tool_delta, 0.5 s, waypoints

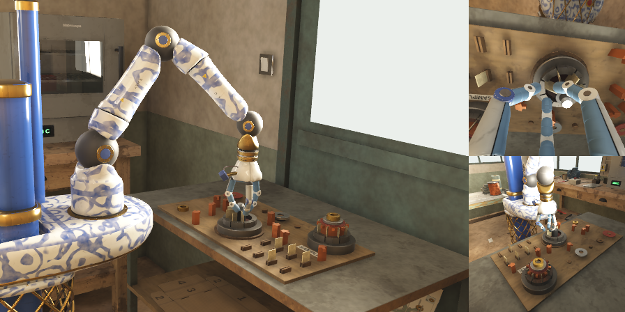R 51 489 1441, -1 100 2, -22 -2 98, 23, tips 0 -19 146, 18 10 146, -16 9 146. Base. Camera 583, 1 23 97, 100 -5 0

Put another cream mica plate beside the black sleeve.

R473443471501498558501t500500500i500500501m499501500 B500500500
